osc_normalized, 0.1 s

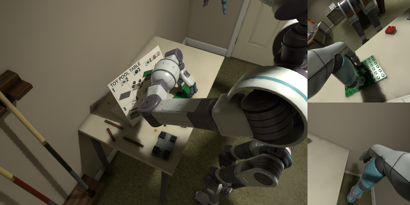R 604 -572 1112, 0 0 -100, 100 0 0, 119, tips 21 -14 152, 30 130 154, 6 130 155. L 483 -138 775, 0 -1 -100, 100 9 0, 42, tips 21 -27 153, 30 -89 155, 5 -89 155. Camera 47 690 1866, 39 -46 -80, -77 -64 0

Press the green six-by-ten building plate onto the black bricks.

[0.000, 0.000, 0.000, 0.000, 0.000, 0.000, -1.00, 0.000, 0.000, 0.000, 0.000, 0.000, 0.000, 0.000, 0.000, 0.000, -0.005, -0.003, -0.009, 0.000, 0.000, 0.000, 0.30, 0.000, 0.000, 0.000, 0.000, 0.000, 0.000, 0.000, 0.000, 0.000]
